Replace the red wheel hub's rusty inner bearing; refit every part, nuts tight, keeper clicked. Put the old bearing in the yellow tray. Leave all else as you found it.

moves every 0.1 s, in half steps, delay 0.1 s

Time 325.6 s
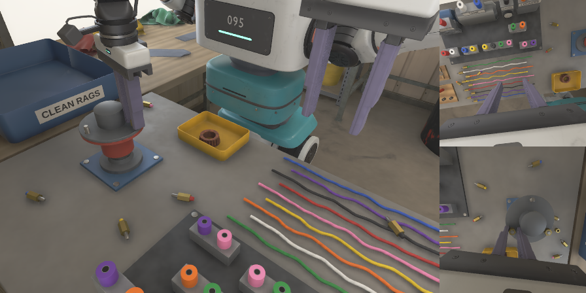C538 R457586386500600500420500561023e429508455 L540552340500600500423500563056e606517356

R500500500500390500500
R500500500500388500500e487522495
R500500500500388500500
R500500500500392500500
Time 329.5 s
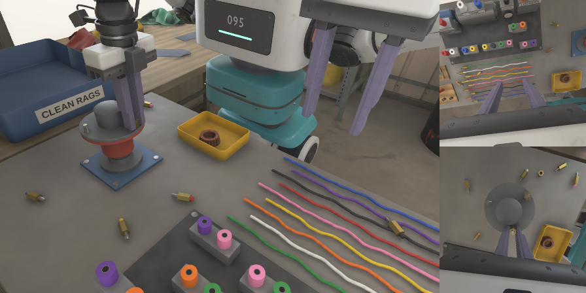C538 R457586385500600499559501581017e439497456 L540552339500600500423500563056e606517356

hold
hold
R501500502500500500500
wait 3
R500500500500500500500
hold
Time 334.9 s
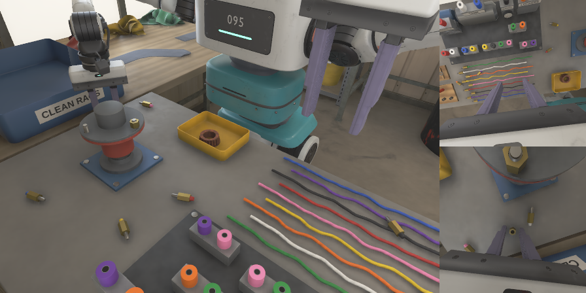C538 R427615427500600500407500462036e405532497 L540552339500600500423500563056e606517356

hold
R500500500500500500500
hold
hold
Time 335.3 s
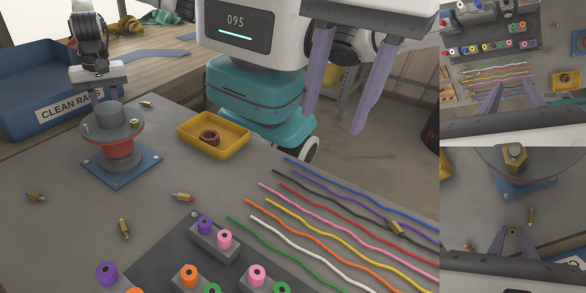C538 R427615427500600500407500462016e405532497 L540552339500600500423500563056e606517356

hold
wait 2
R500486500e503486503
R500468500
R499442498
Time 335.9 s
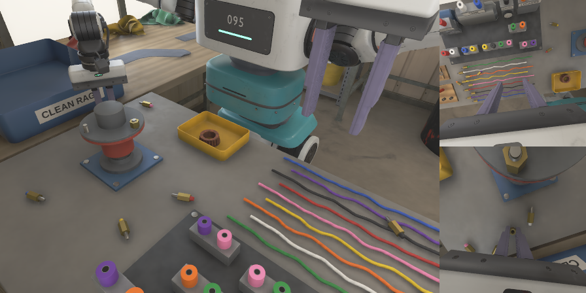C538 R427612427500600500407500462016e405530498 L540552339500600500423500563056e606517356

R498422496500496500500
R503412486500476500500
R506412469502452499500
R507424451503430501500
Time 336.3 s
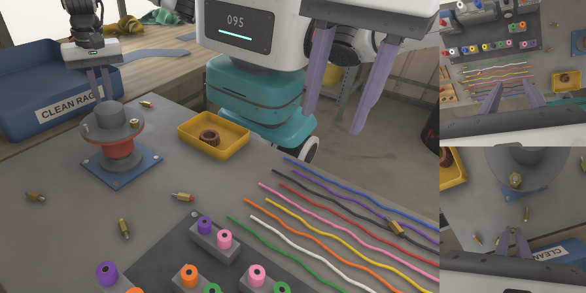C538 R427596425500600499413500451016e407524496 L540552340500600500423500563056e606517356

R510438441501414502500e514472442
R511452439500408500500e516478441
R511458439500408500500e514488442
R511462439500408500500e515494439
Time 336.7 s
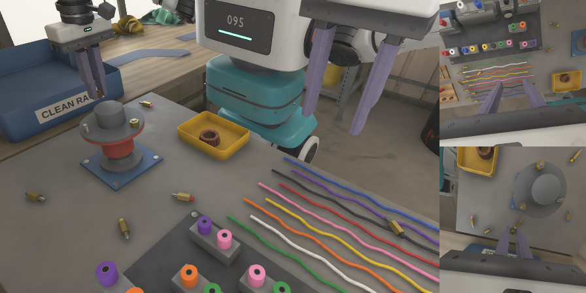C538 R429583412500600500459500409016e410520483 L540552340500600500423500563056e606517356

R510462437498406501500e518494440
R510462437498406501500e520496441
R510462437500408500500e524496440
R511464439500408500500e528496438
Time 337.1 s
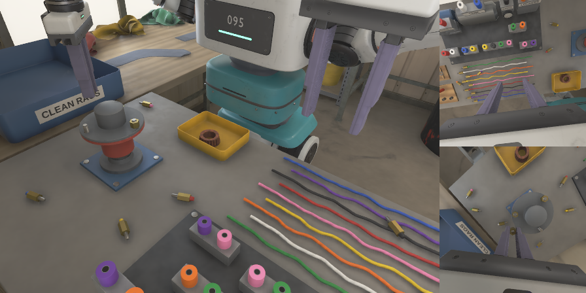C538 R431575399500600500528500404016e415518469 L540552340500600500423500563056e606517356

R511464439498406501500e532496438
R509464440498410501500
R509468444498416501500
R507484456500430500500
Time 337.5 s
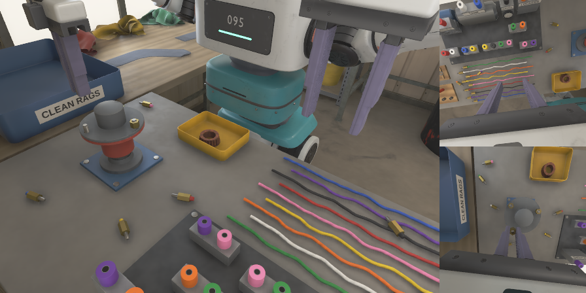C538 R433567385500600500582500443016e422518456 L540552339500600500423500563056e606517356

R505502467500448500500
R501520482498472501500
R501528493498490501500
R500520500
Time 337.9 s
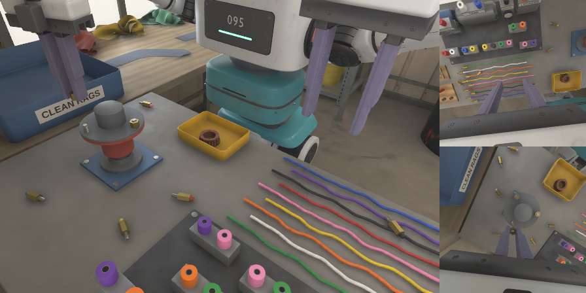C538 R433568379500600500596500472016e424520451 L540552339500600500423500563056e606517356

hold
hold
R500500500
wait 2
R500504500500496500500
R500508500500490500500
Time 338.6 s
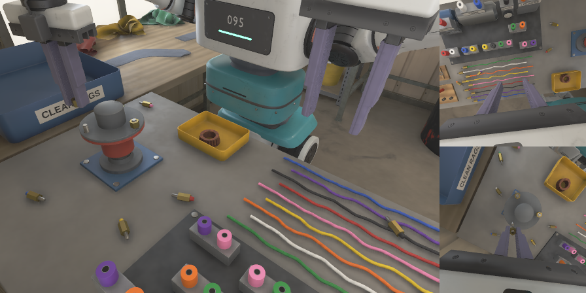C538 R433570379500600500596500473016e423521452 L540552339500600500423500563056e606517356

R500512500500482500500
R500516500500478500500
R501522502501474502500
R501524502501472502500
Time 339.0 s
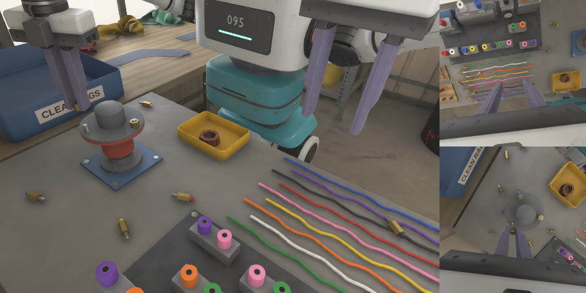C538 R433574379500600500599500489016e422523452 L540552339500600500423500563056e606517356

R500526500500478500500
R500526500500486500500
R500528500500492500500
R500526500
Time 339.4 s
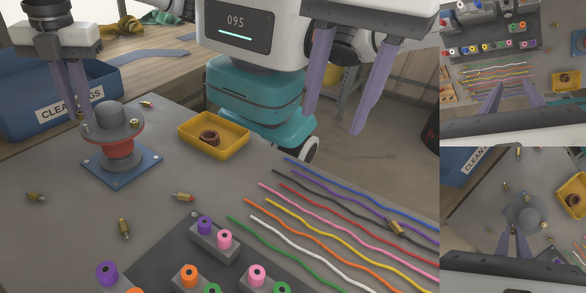C538 R434580379499600500600501501016e421526452 L540552339500600500423500563056e606517356

R500524500
R500522500
R500518500e497502503
R500516500
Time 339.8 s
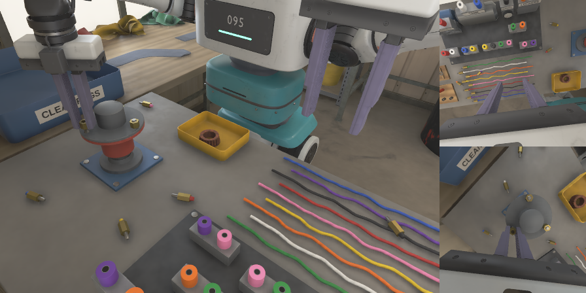C538 R433584379499600500600501502016e420528452 L540552339500600500423500563056e606517356

R500508500
hold
hold
R500508500500528500500
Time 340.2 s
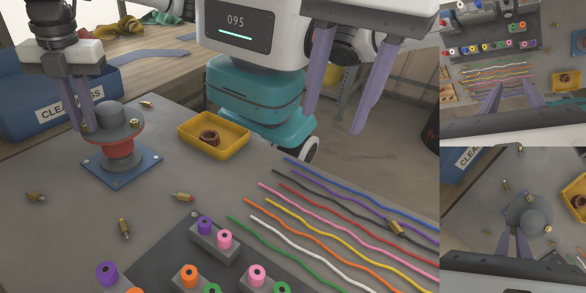C538 R433585380500600500600500502016e420528452 L540552340500600500423500563056e606517356

R500508500500558500500
R500508500500584500500
R500508500498600501500
R500508500498608501500e502488504
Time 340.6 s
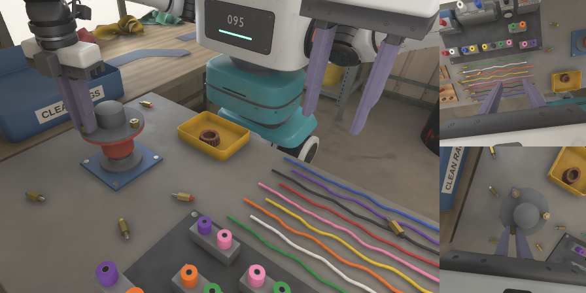C538 R433585380500600500585500447016e420527453 L540552340500600500423500563056e606517356

R500508500500610500500e503486503
R500508500500610500500e504488500
R500508500500610500500
R500508500500610500500
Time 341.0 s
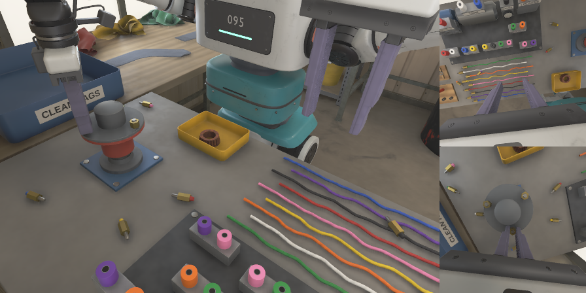C538 R433585380499600500519500402016e421524453 L540552340500600500423500563056e606517356

R500508500500610500500
R500508500500610500500
R500508500500610500500e505486502
R500508500498612501500e506482504
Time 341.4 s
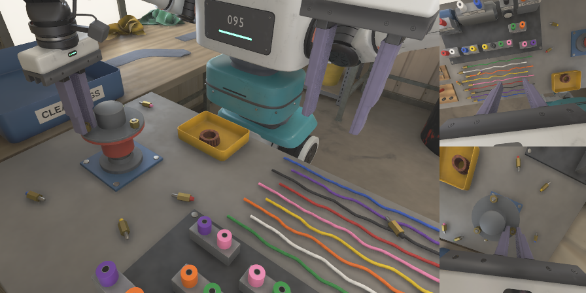C538 R433585379500600500441500419016e422521453 L540552340500600500423500563056e606517356

R500508500498612501500e506482504
R500508500500610500500
R500508500500610500500
R500508500500610500500
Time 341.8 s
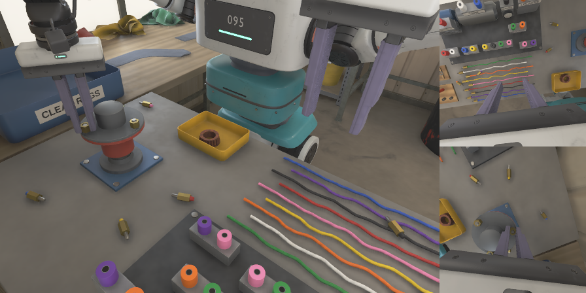C538 R433585379500600500401500488016e423518454 L540552340500600500423500563056e606517356

R500508500500610500500
R500508500498610501500
R500508500498610501500
R500508500500610500500e513480501
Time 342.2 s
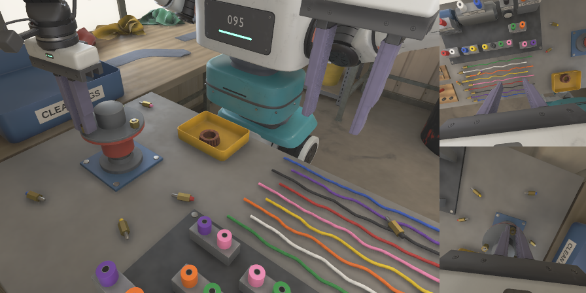C538 R433585379500600500431500572016e425515454 L540552340500600500423500563056e606517356

R500508500500610500500e515478500
R500508500500610500500e515480500
R500508500500610500500
R500506500500610500500
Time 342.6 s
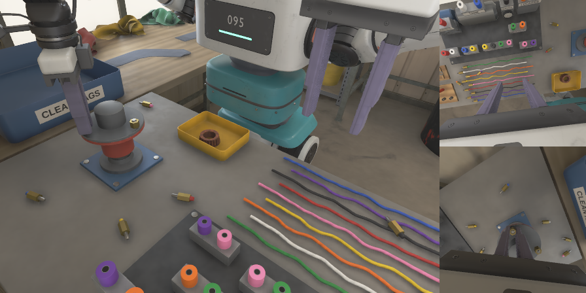C538 R433585379500600500495500600016e428510454 L540552340500600500423500563056e606517356

R500506500500610500500
R500504500500612500500
R500504500500608500500e506494499
R500502500500592500500
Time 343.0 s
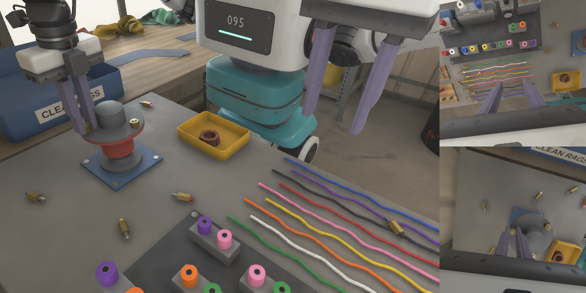C538 R433585379500600500569500572016e431507454 L540552340500600500423500563056e606517356

R500502500500572500510
R500500500500540500507
R500500500500514500500
hold
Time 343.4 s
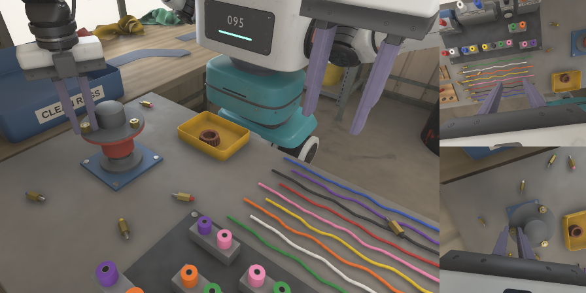C538 R433585380500600500590500544023e432506454 L540552339500600500423500563056e606517356

R500500500500494500500
R500500500500464500500
R500500500500430500500
R500500500500408500500
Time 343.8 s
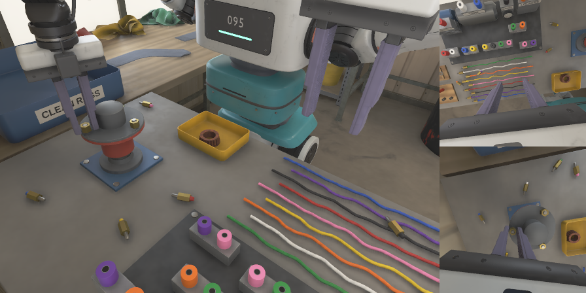C538 R433585380500600500575500567023e431507454 L540552339500600500423500563056e606517356

R500500500500396500500
R500500500500390500500
R500502500500388500500
R500502500500388500500
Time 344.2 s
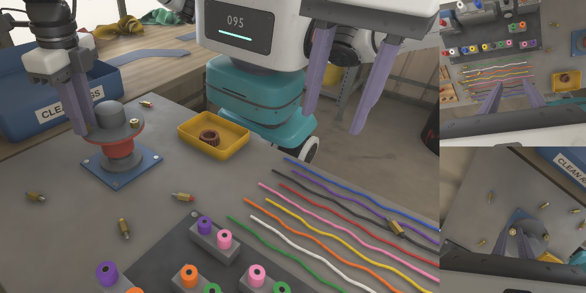C538 R433585380500600500503500600023e427512454 L540552339500600500423500563056e606517356

R500500500500390500500
R500500500500390500500e491512499
R500500500500390500500
R500500500500388500500
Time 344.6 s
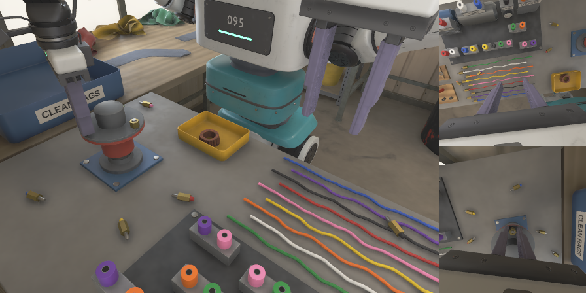C538 R433585379500600500428500570023e424515454 L540552340500600500423500563056e606517356

R500502500500388500500
R499500498500390500500
R500500500500390500500
R500500500500390500500
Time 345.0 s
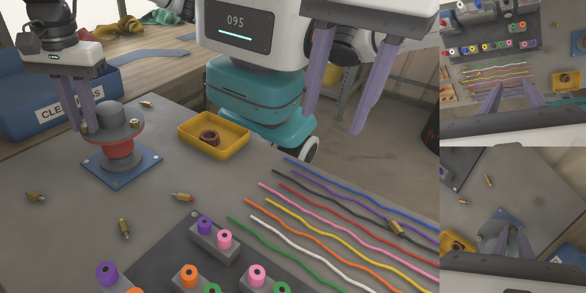C538 R433585379500600499400500493023e422520454 L540552339500600500423500563056e606517356

R500500500503388501500e498510496
R500500500501388502500
R502500499500388500500
R500502500502390499500
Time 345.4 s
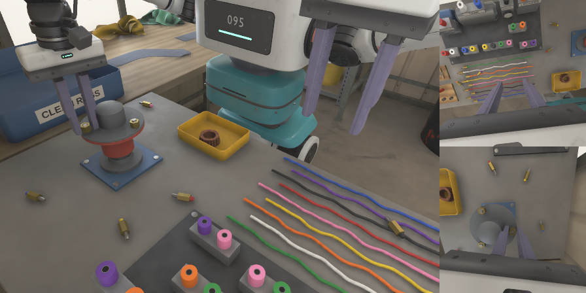C538 R434585379499600500439499421023e421523454 L540552339500600500423500563056e606517356

R500500500502390499500
R500500500500388500500
R500500500500388500500e498504501
R500502500500390500500
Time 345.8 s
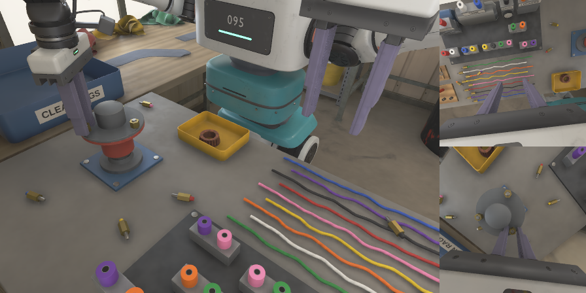C538 R433585380500600500518500402023e420525453 L540552340500600500423500563056e606517356

R500500500500392500500
R500500500502400499500
R500500500501416502500
R502500499501450502500
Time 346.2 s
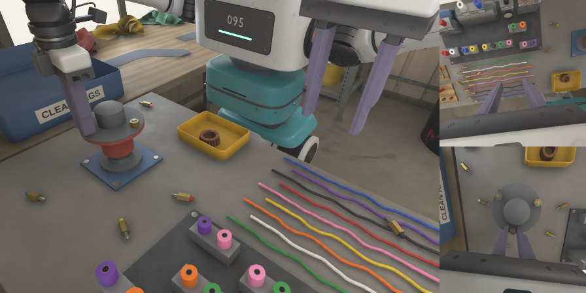C538 R433585379500600500579500439023e420528453 L540552339500600500423500563056e606517356

hold
R500500500500498500500
R500500500500500500477
hold
R500500500
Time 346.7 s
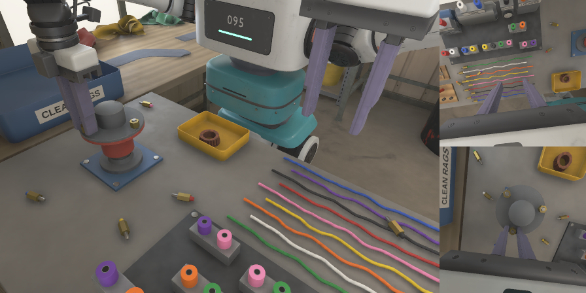C538 R434585379499600500584501445023e420528452 L540552340500600500423500563056e606517356

hold
hold
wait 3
R500500500500536500500
R500500500500572500500
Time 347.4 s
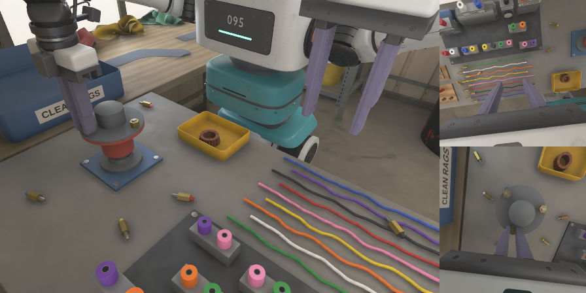C538 R433585379499600500577501437016e420528452 L540552340500600500423500563056e606517356

R500500500500594500500
R500500500498604501500e502486506
R500500500498610501500
R500500500497612499500
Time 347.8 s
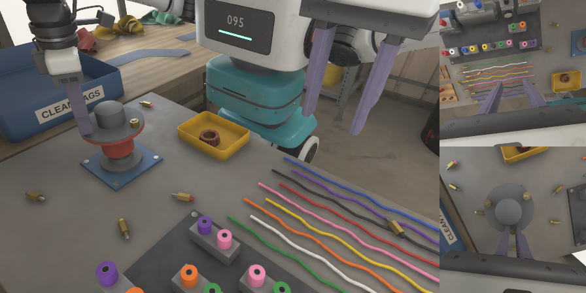C538 R433585379499600500523500403016e420525453 L540552339500600500423500563056e606517356

R500500500497612499500
R500500500500610500500e505484502
R500500500500610500500
R500500500498612501500
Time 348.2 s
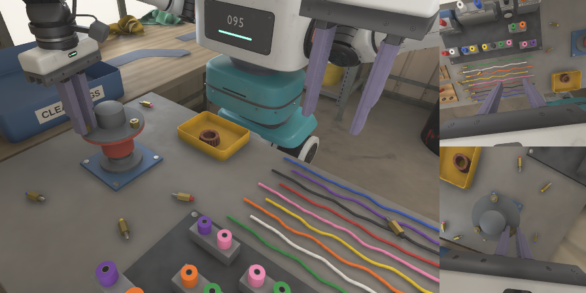C538 R433585380500600500443500418016e421522453 L540552340500600500423500563056e606517356

R500500500498612501500
R500500500498610501500
R500500500498610501500e508480503
R500500500498612501500
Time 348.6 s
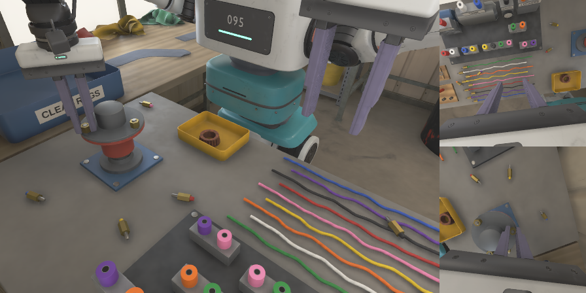C538 R434585380500600500401500487016e422519454 L540552339500600500423500563056e606517356

R500500500498612501500
R500500500500610500500
R500500500501610502500
R500500500501612502500e513478501
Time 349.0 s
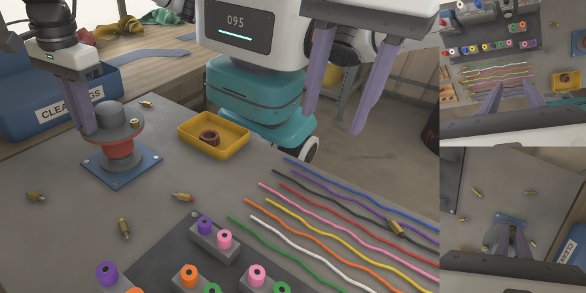C538 R434585380500600500424500565016e424516454 L540552340500600500423500563056e606517356

R500500500500612500500
R500500500500612500500
R500500500501610502500
R500500500501610502500
